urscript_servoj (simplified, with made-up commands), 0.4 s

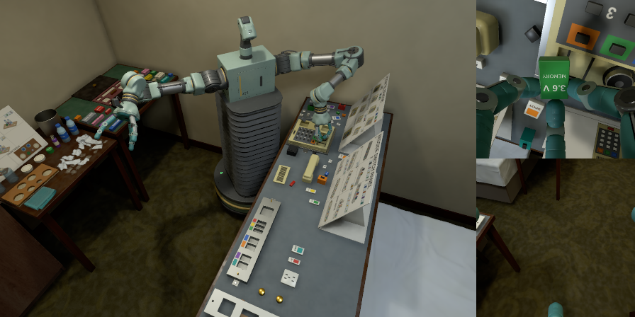R joints 151 83 -111 89 -142 91 -58, 485 -683 436, 76 -43 -49, -64 -63 -44, 142, tips 0 -82 147, 71 41 147, -71 41 147. L joints 113 50 -121 128 -127 83 -125, 449 248 82, 26 5 -96, -97 2 -26, 18, tips 0 20 146, 19 -12 146, -8 -5 142. Torso joints 292. Base. Camera 1443 -535 1182, -67 21 -71, 35 93 -6
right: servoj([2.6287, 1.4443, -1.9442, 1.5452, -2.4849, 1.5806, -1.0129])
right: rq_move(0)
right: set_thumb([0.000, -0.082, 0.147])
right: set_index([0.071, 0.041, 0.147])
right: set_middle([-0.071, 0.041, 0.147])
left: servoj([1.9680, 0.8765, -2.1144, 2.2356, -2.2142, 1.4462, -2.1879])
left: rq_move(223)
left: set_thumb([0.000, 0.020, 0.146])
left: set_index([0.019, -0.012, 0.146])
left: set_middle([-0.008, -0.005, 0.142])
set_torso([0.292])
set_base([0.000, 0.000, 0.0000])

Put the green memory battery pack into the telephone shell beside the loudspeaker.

right: servoj([2.6271, 1.4436, -1.9448, 1.5429, -2.4837, 1.5783, -1.0124])
left: servoj([1.9801, 0.9323, -2.2082, 2.2871, -2.3215, 1.3944, -2.3832])
left: rq_move(250)
left: set_thumb([0.000, 0.013, 0.143])
left: set_index([0.011, -0.002, 0.142])
set_base([0.000, 0.000, -0.0001])
